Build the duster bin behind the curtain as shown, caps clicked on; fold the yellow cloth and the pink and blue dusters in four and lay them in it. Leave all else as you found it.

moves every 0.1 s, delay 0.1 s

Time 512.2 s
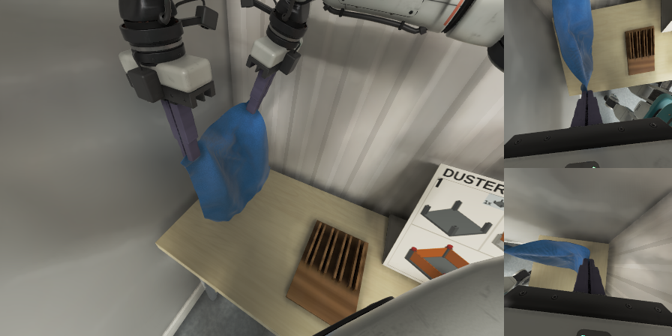C544 R498564371468593520553500585002e583512318 L470564326502600503585500447002e422495265 E478544

hold
hold
hold
hold
R498502502 L498502501
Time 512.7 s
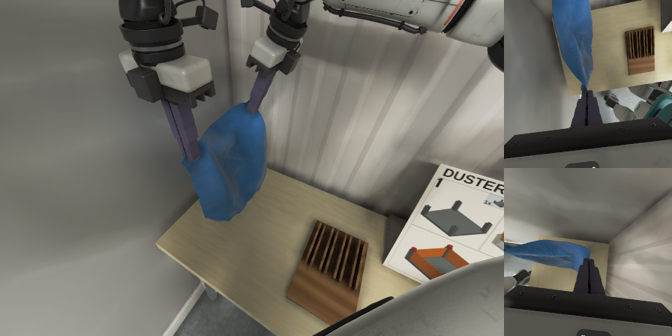C544 R498564371468593520553500585002e583512318 L470564326502600503585500447002e422495265 E478544

R495504504 L494505503
R492508507 L490508504
R489510508 L488510505
R487513510 L485513507
R485515512 L482516508
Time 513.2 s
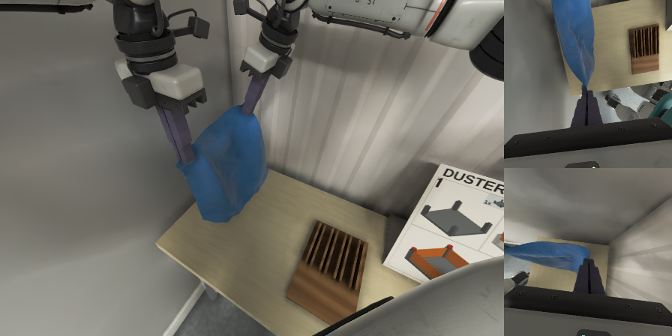C544 R494568374468593520553500585002e579513320 L465568328502600503585500447002e420497265 E478544

R487519512 L483519507
R490521509 L488522504
R497523503 L496523501500500500500
R505523498e506505500 L504524496
R511522494500500500500 L510522493e502503502
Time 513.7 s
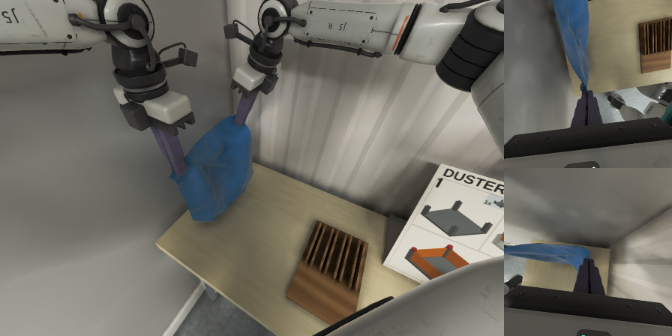C544 R490579378468593520553500585002e573517323 L459579330502600503585500447002e416503267 E478544

R514519491500500499500 L514520491
R516518489499500499500 L517517489
R518516488498500499500 L518516488
R519514488498500498500 L519514488
R519514488 L519513488
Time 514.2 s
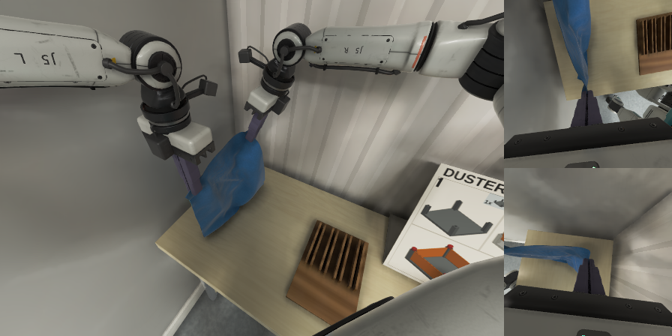C544 R498589373470593519554500584002e581520321 L467589325502600503585500447002e418504268 E478544

R519514488499500498500 L519514488
R519515488499499498500 L519514488
R518516488499499498500 L518515489
R518517489498500498500 L517516489
R517517489498500498500 L517518489
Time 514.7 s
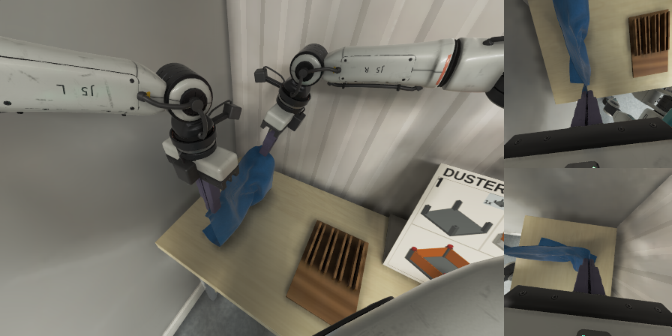C544 R508597367473595517553500585002e590522318 L478597318502600503585500447002e422505270 E478544

R516518489499500498500 L516518489
R516519490499500498500 L516518490501500499500
R516519490 L516519490
R515519490499500499500 L515519491
R514520491499500498500 L514520490
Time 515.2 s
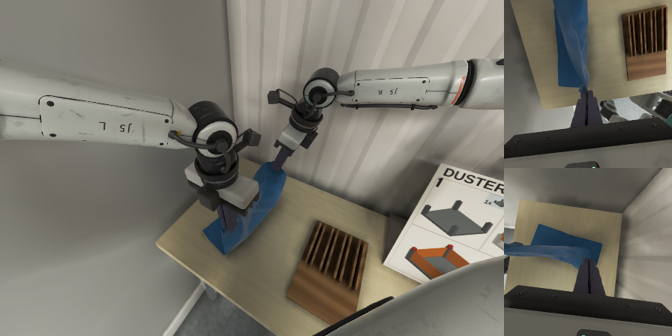C544 R517607361476596515553500584002e597526315 L487608313502600504584500446002e427508273 E478544

R513521492499500498500 L513521491501500499500
R512522492499500498500e504504498 L512521493
R511519493499500498500 L510519494501500499500
R508516496499500499500 L508516495
R505512496499500499500 L505512496
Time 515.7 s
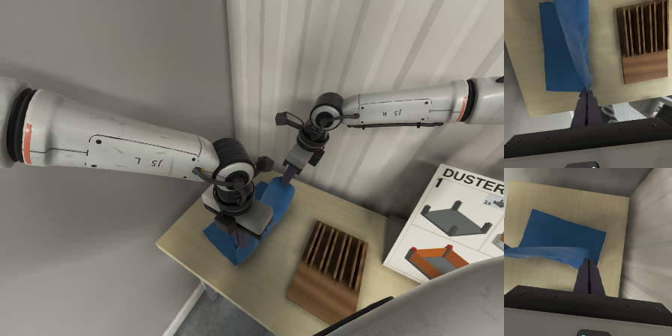C544 R524619357479597514554500584002e600530313 L493619309503600505584500446002e433513276 E478544

R504509497 L503509498
L502505499
R501501500 L501501500501499500500
hold
R500500500
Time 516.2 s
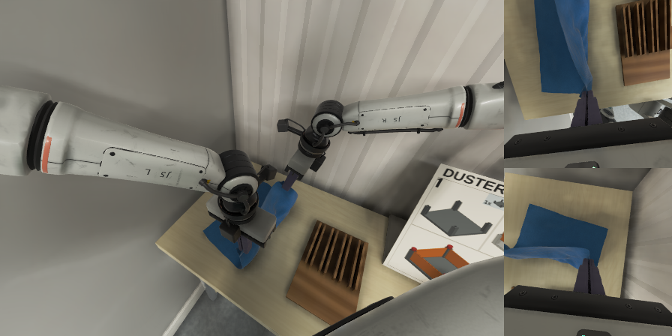C544 R525622356480597513554500584002e601531313 L494622308504600506585500447002e435514277 E478544

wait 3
R499499502 L498500502500501500500
R498499505500502500500 L496499505
R497500508500503500500 L494499508500502500500
R496500510500504500500 L492499510500503500500
R494501512500505500500 L490499512500504500500
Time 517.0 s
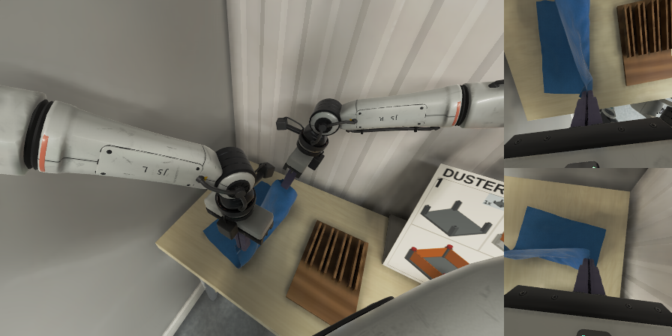C544 R524622358480597514556500583002e599531314 L493622310504600506584500445002e434515277 E478544

R492502513499505500500 L488499515500504500500
R491504513499505499500 L487501515500504500500e493505500
R491505513500504499500 L487502515500504500500e494505500
R491507512500504499500 L487503515500504500500e493507500
R492508511 L487505515500504500500e494509501
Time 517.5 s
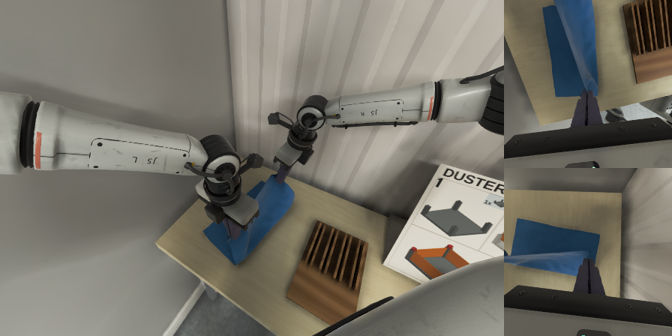C544 R520623365482597514563500578002e592531318 L487622317504600505579500439002e430517277 E478544

R491509511500502500500 L487508514500503500500
R491509510500502500500 L487509513500502500500
R491510509500501499500 L487510512500502500500
R491510509500501499500 L488511512
R492512508 L489513511501501500500
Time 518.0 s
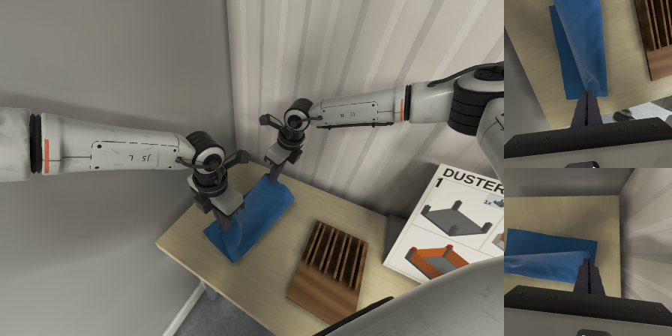C544 R515628370484598514566500575002e584534322 L479626325505600505575499434002e427523278 E478544

R492512508 L489513511501501500500
R492512508499500499500 L489513511500501500500
R492512508 L490514510
R492513507 L491516509
R493512506500500499500 L491516508
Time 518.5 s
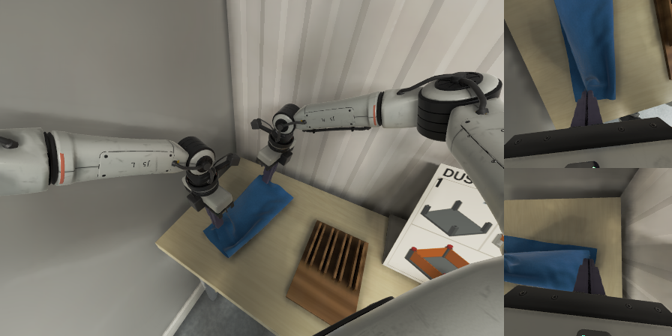C544 R511635375486598512566500575002e575538325 L473633331505600504575499433002e426531278 E478544

R494511505 L492514507
R495509504 L494512505
R497507503500500500500 L497509503
R498505503 L498506503
hold
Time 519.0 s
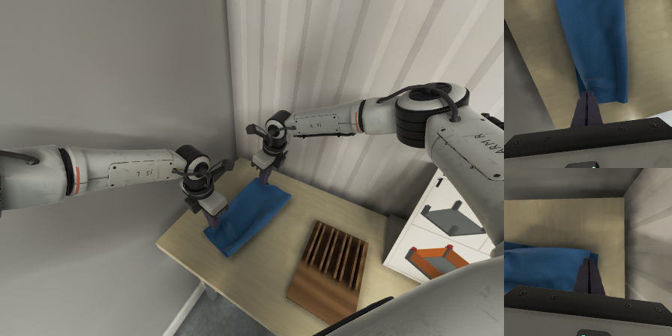C544 R508640377487598512566500575002e569542326 L470640334505600505574500433002e426537279 E478544

R499501500 L499501500
L500500500
R500500500
hold
L500500500
hold
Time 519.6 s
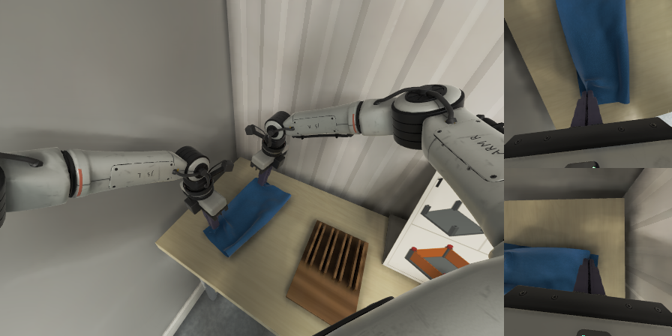C544 R507641378487598512566500575002e569543326 L469641334505600505574500433002e426538279 E478544

R500500500499500500524 L500500500500500500524
L499500500
R500501499 L498501500
R501502499500501499500 L497501500
R502502499e499497500 L497502500
R501501499e498497501 L498501500501500500500
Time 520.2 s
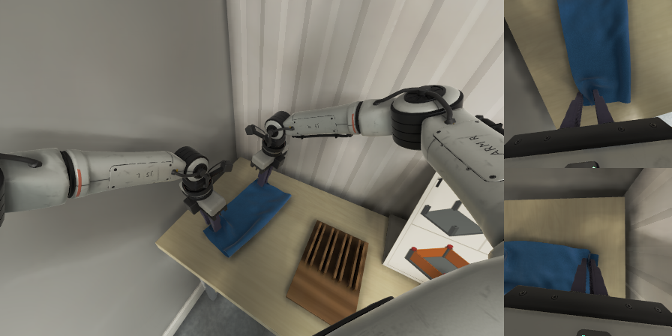C544 R508642377487599511567500574019e568543326 L468641334505600505575500433026e426538279 E478544

L498501500
hold
R500500500
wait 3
R502499501 L498499500
R503498503 L496498501
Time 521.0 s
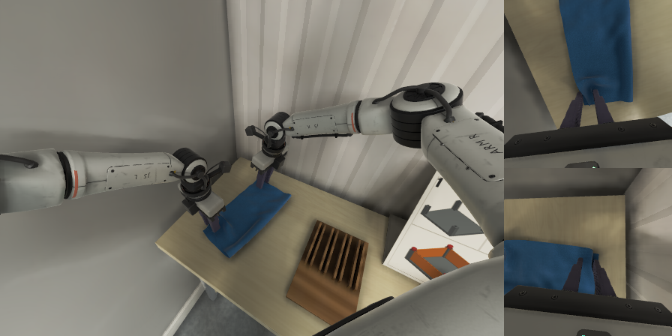C544 R508642377487599511567500574026e568542326 L468642334505600506575500433026e425538278 E478544

R504496505 L494497503
R505495506 L492495503499500500500
R504491505 L492491502
R503487504499500499500 L493488501
R502486502 L494486500
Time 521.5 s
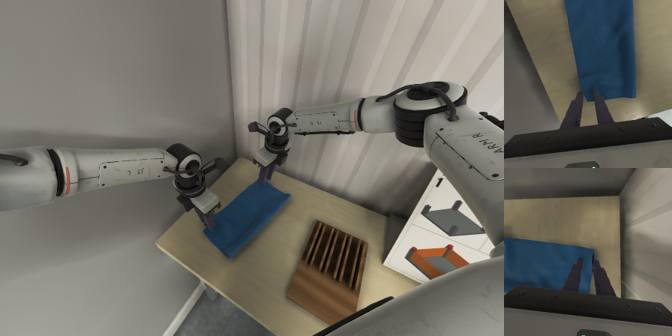C544 R510639379487599511567500574026e569542326 L464639335505600505575500433026e423536278 E478544

R502486502499500499500 L495485500
R502487501499500499500 L496487500
R501489501 L497489500
R500493500499500499500 L498492500
R500495501 L499494500
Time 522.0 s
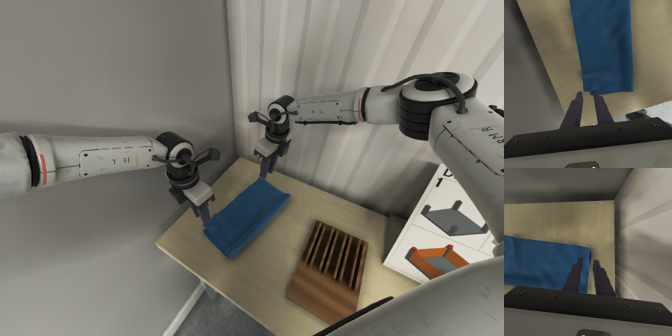C544 R511632380489599509567500574026e569538326 L462632335505600505575500433026e420532277 E478544

R500497500 L499497500
R500499500
hold
hold
R500500500500500500540 L502497497500499500500
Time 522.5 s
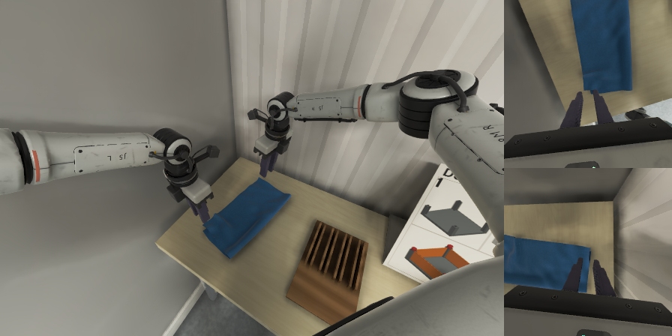C544 R511631381490599509567500574026e569538326 L461630335505600505575500433026e420531277 E478544

R500500500500500500540 L506492493501497499500
R500500500500500500540 L509488488501494499500
R500500499500500500540 L511485484501492499500e499476496
R498499495500500500539 L514480480501490499500e499471494
R497498491500500499500 L517476477501488499500
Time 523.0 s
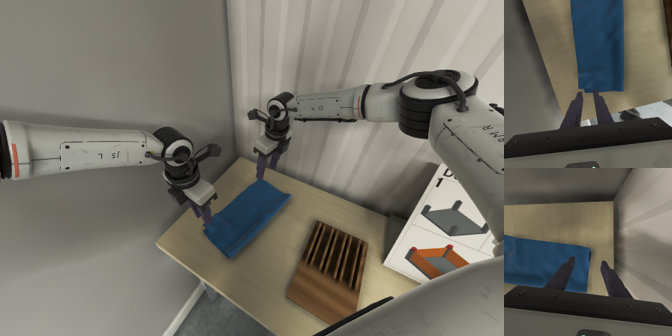C544 R511631380490599509567500574066e569538326 L465626331505600507580500440026e418524275 E478544

R495496487499499498500 L518476474502487499500
R493496482498499498500 L518478472502487499500
R490495477498499498500 L518480471502487499500
R489495473498500497500 L518481471501486499500
R488498471497500497500 L517481470501486499500
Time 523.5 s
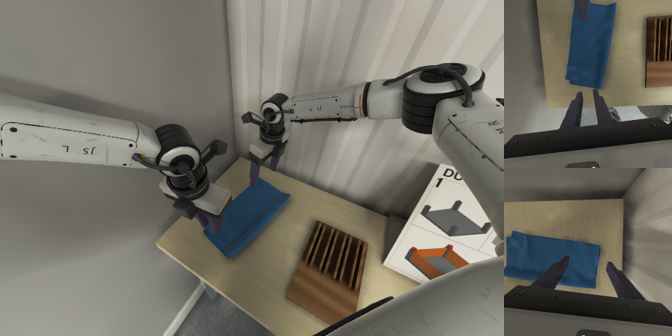C544 R507629372493599507566500575093e569535326 L475614316505599513592500460026e420507270 E478544

R487501471497500498500 L516482471502487499500
R487504471497500498500 L514484474502488499500
R487506471498499497500 L512487478501490499500
R488511473498500497500 L509490484500493500500
R489514476498500498500e488501501 L506493489500495500500
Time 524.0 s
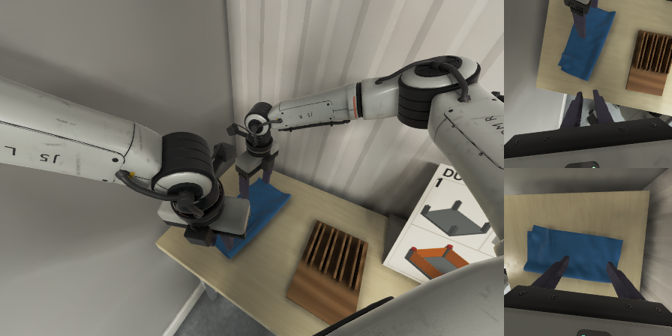C544 R501630356498600503566500575093e565533326 L483604302503598517598500482026e426493265 E478544

R492517482498500499500 L503497495500497500500
R494517489
R497516494 L500500500
R499511497
R500506499
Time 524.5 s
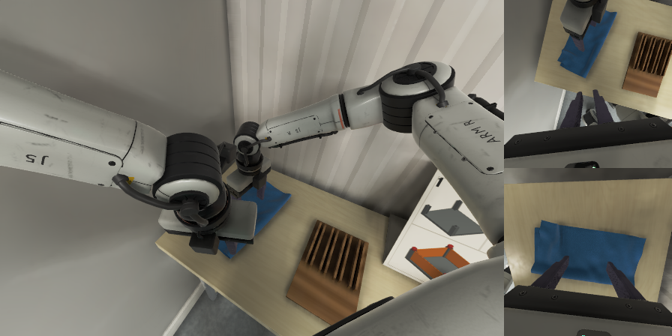C544 R497638347500600500566500575093e560536327 L485602299502598518599500487026e428491263 E478544

hold
hold
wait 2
R500501501
R500503501
R500505500
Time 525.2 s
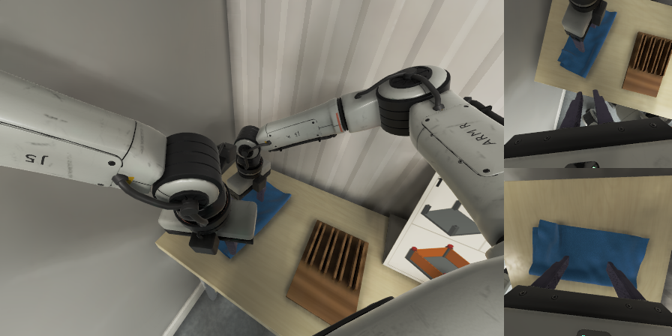C544 R497640348500600500566500575093e560537327 L484602299502598517599500487026e428491263 E478544

R500506500
R500506500
R500506500
R500506500
R500505500
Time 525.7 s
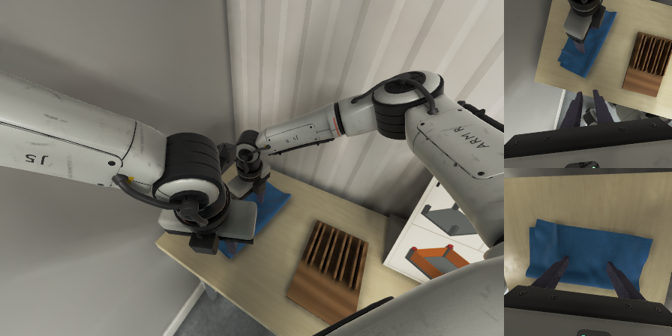C544 R497643347500600500566500575093e559539327 L484602299502598517599500487026e428491263 E478544

R500505500
R500506500
R500506500
R500505501
R500504501
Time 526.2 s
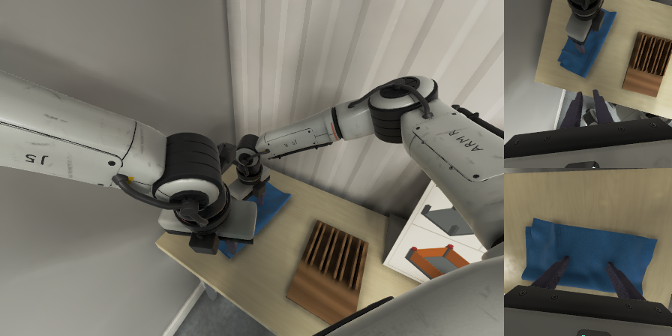C544 R497646348500600500566500575093e559540327 L484602299502598517599500487026e428491263 E478544

R500500500
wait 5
R500501500
R500502500
R500503500
R500504500
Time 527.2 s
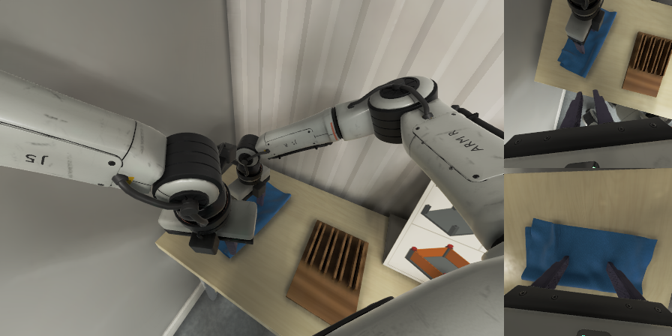C544 R497646348500600500566500575093e558541327 L484602299502598518599500487026e428491263 E478544

hold
hold
R500505500
hold
hold
R500504500500500500497
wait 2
R500505500500500500496
hold
R500504500500500500497
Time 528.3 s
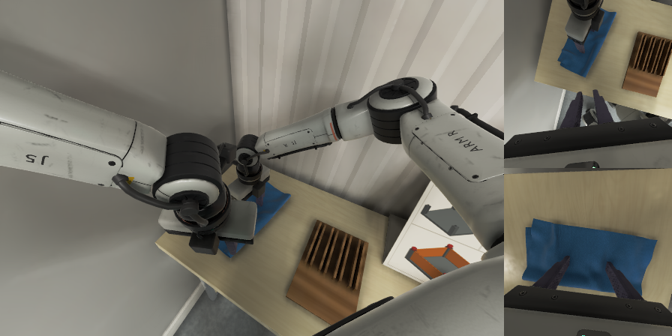C544 R497646348500600500566500575089e558541327 L484602299502598518599500487026e428491264 E478544

hold
R501505499500500500497
hold
R501505499499500500497
hold
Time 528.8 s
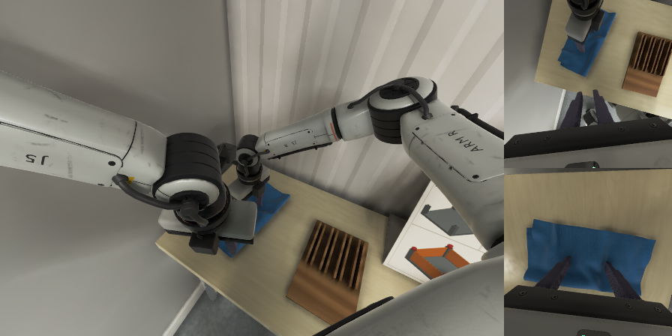C544 R496646348499600500566500575081e558541327 L484602299502598518599500487026e428491263 E478544

R501505499500500499497
hold
R501506499499500500497
hold
R501505500500500500497
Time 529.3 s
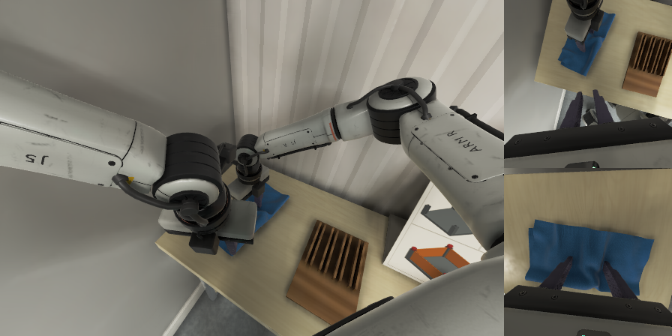C544 R496646348500600500566500575075e558541327 L484602299502598518599500487026e428491264 E478544

hold
R501505499500500500497
hold
R501506499499500500497
hold
